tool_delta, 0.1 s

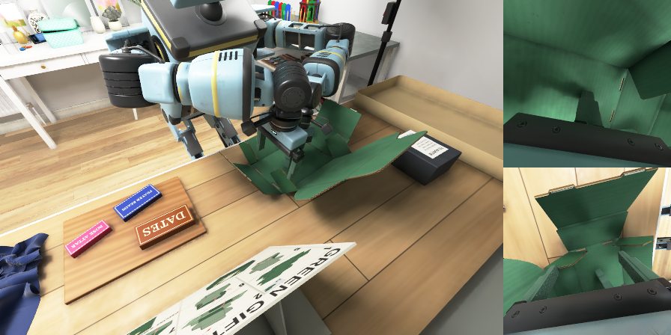R 53 399 442, -8 99 11, -60 -14 78, 110. L 104 487 518, -19 91 -37, -73 -38 -57, 0. Base. Camera 503, -2 69 72, 100 2 0

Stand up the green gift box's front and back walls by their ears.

R501525502492500500500 L498496510501500500500 B500500500
